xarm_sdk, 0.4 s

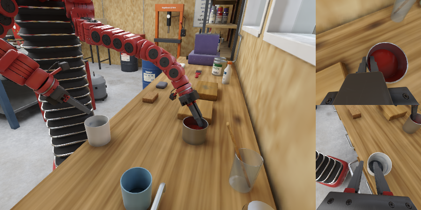R 595 90 131, -16 62 -77, 97 25 0, 28. L 771 514 56, 56 24 -79, 40 -91 1, 9. Camera 1225 73 442, -79 41 -45, 45 89 2
right.set_servo_cartesian([594.9, 90.5, 130.5, -179.9, -40.0, 104.2])
right.set_gripper_position(300)
left.set_servo_cartesian([771.4, 513.7, 55.8, 179.3, -37.9, 24.3])
left.set_gripper_position(99)

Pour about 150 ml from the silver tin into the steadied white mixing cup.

right.set_servo_cartesian([594.7, 95.6, 120.7, -179.9, -40.0, 104.2])
left.set_servo_cartesian([769.1, 512.1, 66.3, 179.0, -36.0, 25.8])
left.set_gripper_position(0)
